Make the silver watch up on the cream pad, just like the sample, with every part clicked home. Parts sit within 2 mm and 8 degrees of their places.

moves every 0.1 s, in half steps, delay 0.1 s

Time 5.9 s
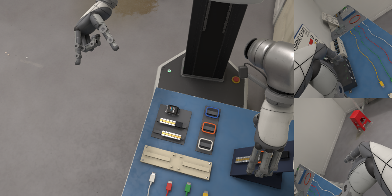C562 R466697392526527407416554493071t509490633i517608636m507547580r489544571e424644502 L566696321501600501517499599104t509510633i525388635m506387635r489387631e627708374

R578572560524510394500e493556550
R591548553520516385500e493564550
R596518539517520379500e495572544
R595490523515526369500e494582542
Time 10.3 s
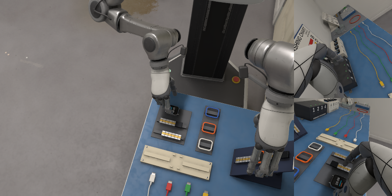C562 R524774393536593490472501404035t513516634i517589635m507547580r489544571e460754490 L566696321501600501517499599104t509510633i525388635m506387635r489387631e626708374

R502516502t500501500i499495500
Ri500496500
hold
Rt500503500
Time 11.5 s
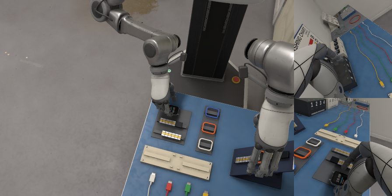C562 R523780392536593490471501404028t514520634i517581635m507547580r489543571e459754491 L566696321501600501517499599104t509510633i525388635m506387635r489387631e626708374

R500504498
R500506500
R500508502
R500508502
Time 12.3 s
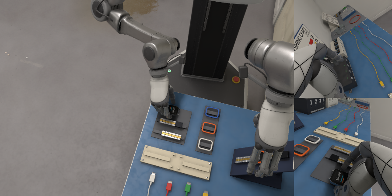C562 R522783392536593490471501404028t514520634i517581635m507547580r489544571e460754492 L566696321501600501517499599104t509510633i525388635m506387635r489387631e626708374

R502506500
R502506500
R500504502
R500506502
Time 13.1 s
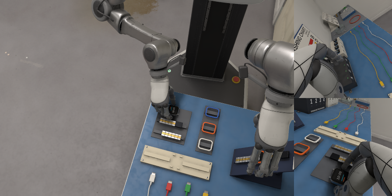C562 R522784391536593490471501404028t514520634i517582635m507547580r489544571e461755492 L566696321501600501517499599104t509510633i525388635m506387635r489387631e626708374

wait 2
R500498498
R498498496500502502500t500501500i499499500
Rt501504500i500496500
hold
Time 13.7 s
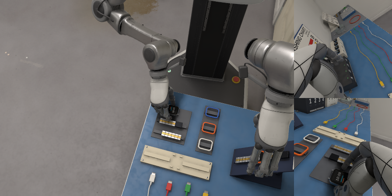C562 R522784391535593490471501404026t514521634i516580635m507547580r489544571e461755491 L566696321501600501517499599104t509510633i525388635m506387635r489387631e626708374

Rt501504500i500496500
R502500502i500496500
Rt501503500i500496500
Ri500496500
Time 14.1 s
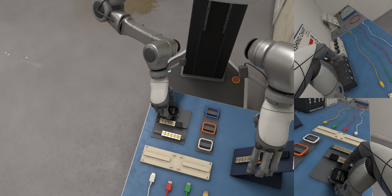C562 R522784391535593490471501404021t514525634i517576635m507547580r489544571e461755491 L566696321501600501517499599104t509510633i525388635m506387635r489387631e626708374

Rt500501500i500499500
Rt500506499i500494499m500500498r500500499
Rt501511498i501488498m500500496r500500497
Rt501513497i502486497r500500497
Rt501514497i502485496m500500497r500500497
Rt501514497m500500497r500500497
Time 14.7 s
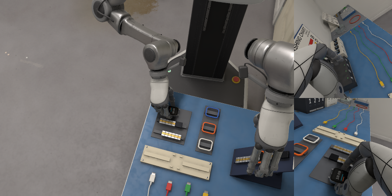C562 R522784391535593490471501404018t515526634i517574635m507547576r489544567e461755492 L566696321501600501517499599104t509510633i525388635m506387635r489387631e626708374

Rt501512498i501488497m500500497r500500497
Rt500508499i500493499m500500497r500501497
R502496502t500510498i500491498m500500497r500501497
R504480500t501512498i501489498m500500497r500501497
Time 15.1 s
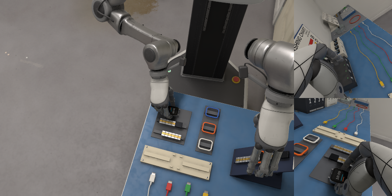C562 R522784391535593490471501404019t514526634i516575635m507547572r489544564e461755491 L566696321501600501517499599104t509510633i525388635m506387635r489387631e626708374

R504462494t500510498i501490498m500500497r500501497
R504462468t500506499i501494499m500501498r500501498
R502472438t500506499r500501500
R501478414t500506499m500501500e501494408
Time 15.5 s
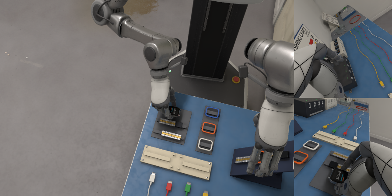C562 R523778384535593490471501404020t514526634i516575635m507548569r489546561e461755482 L566696321501600501517499599104t509510633i525388635m506387635r489387631e626708374

R502480402t500507499i501493499m500500501e502488400
R504486400t500509498i501491498
R504494400t500510498i501490498m500500499r500500499
R502502400498500500500t500512497i501488497
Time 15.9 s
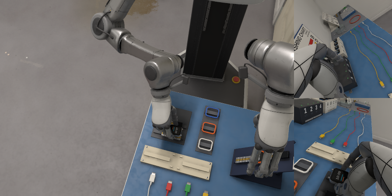C562 R523775362535593491471502404019t514526634i516575635m507548570r489546561e463752462 L566696320501600501517499599104t509510633i525388635m506387635r489387631e626708374

R501508404t501513497i502487497
R501508416t501514497i502486497m500501499r500501499
R500508434t501514497
R500512462t500514497e508492471
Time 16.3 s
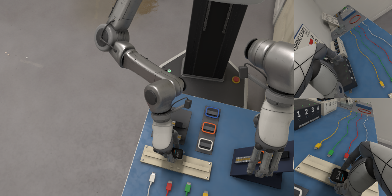C562 R523778343535593491471502404019t515526634i517575636m507549568r489547560e468750448 L566696320501600501517499599104t509510633i525388635m506387635r489387631e626708374

R501516484t501514497
Rt501514497
R500502502498500500500t500510498i501490498
Rt500506499i501494499
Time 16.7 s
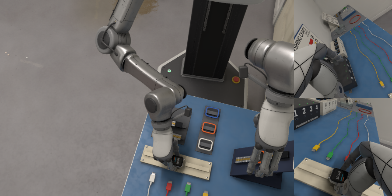C562 R523780341535593490471501404020t515526634i517575636m507549568r489547560e469750447 L566696321501600501517499599104t509510633i525388635m506387635r489387631e626708374

Rt500506499m500499501r500499501
Rt500506499m500499502r500499502
R502502506498504500500t500506499
R500504508496506498500t500507499
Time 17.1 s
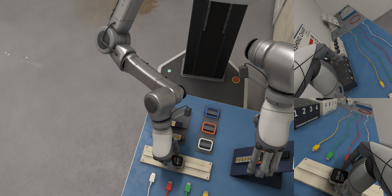C562 R523780341535593489470500405020t514525634i517575636m507548570r489546562e469750447 L566696320501600501517499599104t509510633i525388635m506387635r489387631e626708374

R500506506496504498500t500507499m500500501
R502506504498502500500t500507499
R502506502t500507499
R500506502t500505499i500495499
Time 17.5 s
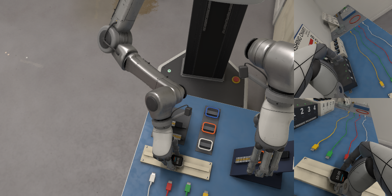C562 R523782342535593487468499405020t514525634i517575636m507548570r489546562e470752449 L566696321501600501517499599104t509510633i525388635m506387635r489387631e626708374

Rt500502500i500498500
R500502502t500500499i500501500
Rt500499500
Rt500499500i500501500
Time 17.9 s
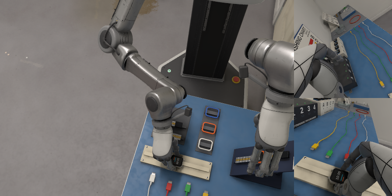C562 R523782342535593487468499405021t514525634i517576636m507548570r489546562e470752449 L566696321501600501517499599104t509510633i525388635m506387635r489387631e626708374

Rt500498500i500501500
Rt499496500i500503500
Rt499492500i500506500m500499503r500499503
Rt499491500m500499506r500499505
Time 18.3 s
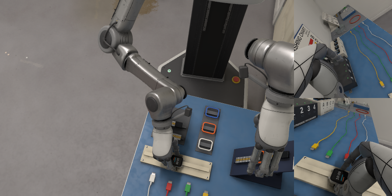C562 R523782341535593487468499405025t514522634i517580636m507548571r489546563e470752449 L566696321501600501517499599104t509510633i525388635m506387635r489387631e626708374

Rt499492500m500500506r500498507
Rm500500505
Rt500501500m500500504r500499504
R502494502t500503500
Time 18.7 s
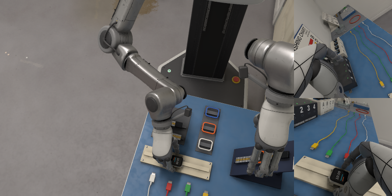C562 R523783342535593487468499405033t513516634i517583636m507547579r489543571e470752449 L566696321501600501517499599104t509510633i525388635m506387635r489387631e626708374

R502480504
R504468506500500502500
R509472514503498510500
R513484521507496516500
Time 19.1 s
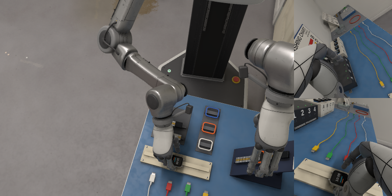C562 R524778343533594488468498405031t513518634i517583636m507547580r489543571e470751448 L566696321501600501517499599104t509510633i525388635m506387635r489387631e626708374

R513492523509496516500
R511496519507496512500
R507496512502498508500
hold
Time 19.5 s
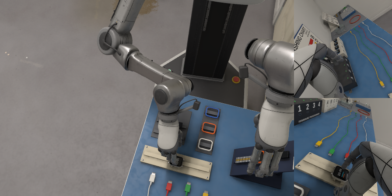C562 R526777347524597492471500404031t513518634i517583636m507547580r489543571e470750446 L566696321501600501517499599104t509510633i525388635m506387635r489387631e626708374

hold
hold
R507492524
R509484550500500498500t500501500i499497499
R492484575500502494500t500500501i500498499e475508552
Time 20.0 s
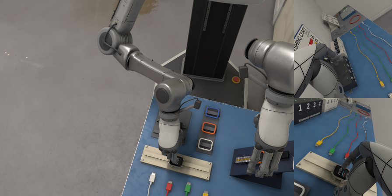C562 R526776350524597492471500404031t513518634i517583636m507547580r489543571e470751449 L566697320501600501517499599104t509510633i525388635m506387635r489387631e626708374

R471486590499506490500t500504500i500494499m500500499r500500499e460508576
R455492595499508488500t500501500i500499500m500500501r500500501e457506597
R449496591499508488500t501503500i500497501m500500501e458502605
R455500581499508488500t501504500i500497501r500500501e466496598
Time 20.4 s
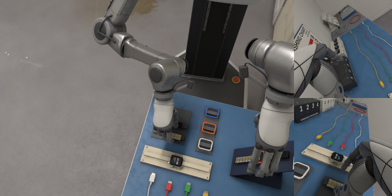C562 R518774371532594489466501406026t514520634i516579635m507547580r489543572e461753469 L566696321501600501517499599104t509510633i525388635m506387635r489387631e626708374

R466504566499506490500i500496500e475494582
R480514541t501505500
R491524519500500498500i500495499m500500499r500500499
R498518506t500507498i500491498m500500497r500500497
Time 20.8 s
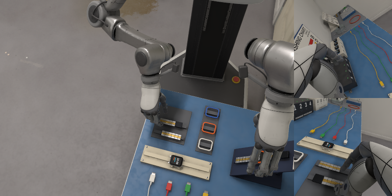C562 R513777380536593488463502407018t515526634i517574635m507547580r489543572e457752483 L566696321501600501517499599104t509510633i525388635m506387635r489387631e627708374

Rt500501500i499500500m499500500r500500499
Rm500500501r500500501
Ri500505501
R502500500
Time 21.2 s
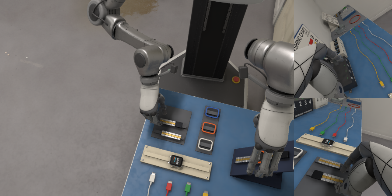C562 R513778380536592488463502407017t515527634i516573635m507547580r489543571e457752483 L566696321501600501517499599104t509510633i525388635m506387635r489387631e626708374

R508508496500498500500
R512518493500496500500
R510522495
R504520500
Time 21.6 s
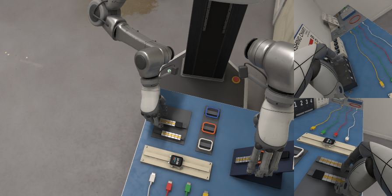C562 R514781379536592489465503406018t515527634i517575635m507547580r489543571e459753483 L566696321501600501517499599104t509510633i525388635m506387635r489387631e626708374

R500516502
R502512502
R502506502
hold
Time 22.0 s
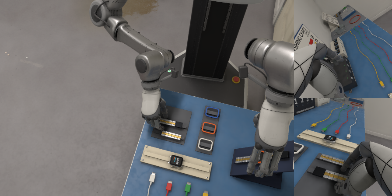C562 R514784379536592489465502406018t515527634i517574635m507547580r489543571e460754484 L566696321501600501517499599104t509510633i525388635m506387635r489387631e626708374

Rt500502500i499499500
Rt501506500i500496500
Ri500495500
Rt501505500i500495500
Rt501504500i500495500
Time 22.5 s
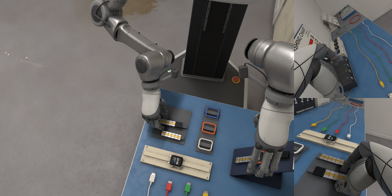C562 R514784379536592489465502406011t515532634i517571636m507547580r489543571e460754484 L566696321501600501517499599104t509510633i525388635m506387635r489387631e627708374

Rt501504500i500495500
Rt500499500i500494500
Ri500496500
Rt501508498i501493498r500500499
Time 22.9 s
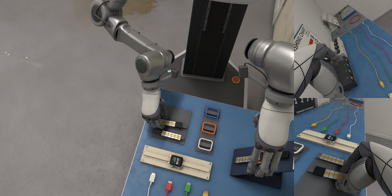C562 R514784379536592489465502406008t516532635i517567636m507547580r489543571e460754484 L566696321501600501517499599104t509510633i525388635m506387635r489387631e626708374

Rt502516496i502488496m500500497r500500497
Rt502520494i503485494
Rt502519494m500500496r500500497
Rt502519494i502484494m500500497r500500497
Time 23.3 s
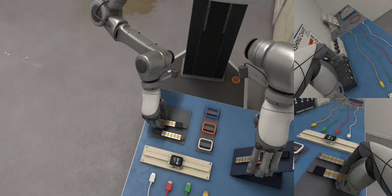C562 R514784379536592489465502406005t516535634i517565635m507547577r489543569e460754484 L566696321501600501517499599104t509510633i525388635m506387635r489387631e626708374

Rt502516495i502485495m500500497r500500497
Rt502518494i502484494m500500497r500500497
Rt502518494m500500497r500501497
Rt502518495m500500497r500501497
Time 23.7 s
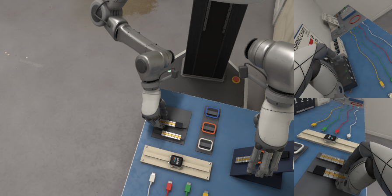C562 R514784379536592489465503406005t516535634i517566635m507547573r489544565e460754484 L566696321501600501517499599104t509510633i525388635m506387635r489387631e626708374

Rt502518495m500500497r500501497
Rt501516495i502486495m500500497
Rt502518494i503484494m500501497r500501498
Rt502518494r500502499
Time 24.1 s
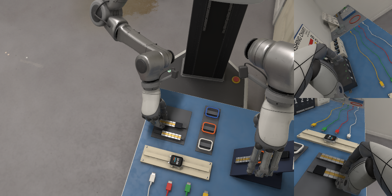C562 R514784379536592489465503406005t516535634i517566635m507547569r489545561e460754484 L566696321501600501517499599104t509510633i525388635m506387635r489387631e626708374

R502496500t502518494
R506478500t502518494
R510454499t502515496i502486496
R512432497t501510497i501491498e488490463
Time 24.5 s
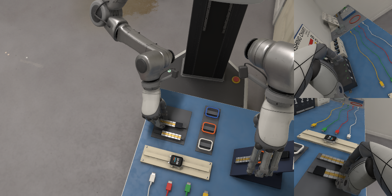C562 R515781379536592489465503406006t516535634i517566635m507548568r489547560e459754482 L566696321501600501517499599104t509510633i525388635m506387635r489387631e626708374

R516420493t501508498i501492498e489488449
R528430472t501509497i501490497e504494428
R539450448t501511497i501488496
R550474423t501510497i501489497
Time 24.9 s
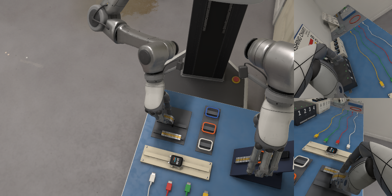C562 R519767374536592488465502406006t516535634i517567636m507548568r489547560e460752468 L566696321501600501517499599104t509510633i525388635m506387635r489387631e626708374

R553490411t501508498i501492498
R555496407500502500500t501509498i502491498
R555496407t501511497i502489497
R555498407t501512497i502487496e553484411
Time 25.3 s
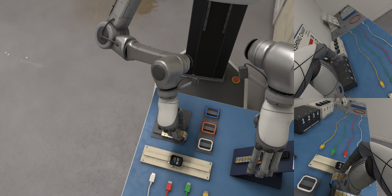C562 R531765355536593489464503407006t516535634i517567636m507548568r489547560e472752447 L566696320501600501517499599104t509510633i525388635m506387635r489387631e626708374

R549502413t501514496i502485495e548480421
R530520434t501516495i502484494e535488452
R510538461t502518494i503482494
R489548487t502518494i503483494
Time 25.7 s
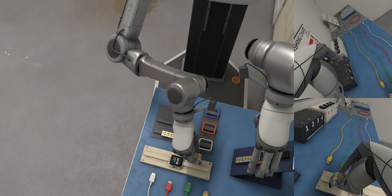C562 R539769338536593490464504407006t516535634i517566635m507548568r489547560e480749436 L566697320501600501517499599104t509510633i525388635m506387635r489387631e626708374

R478552503t502518494
R478548509498502500500t501517494
R484538507t501512496i501488496
R492528504t501507498i501492498
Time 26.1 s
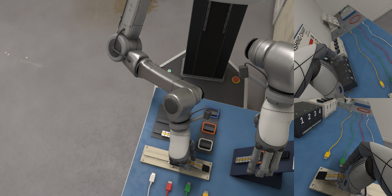C562 R536778338536593489464503407005t516536634i517566636m507548568r489547560e479752441 L566696321501600501517499599104t509510633i525388635m506387635r489387631e626708374

R496522504t501508498
R498512504t501508498
Rt501508498m500500501
hold
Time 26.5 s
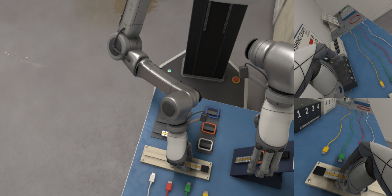C562 R535782338536593489464503407006t516535634i517567636m507548568r489547560e479753443 L566696321501600501517499599104t509510633i525388635m506387635r489387631e626708374

hold
R502496502490500503500
R502496504480502507500
R500496508478502507500t501509498i501491497e501514526
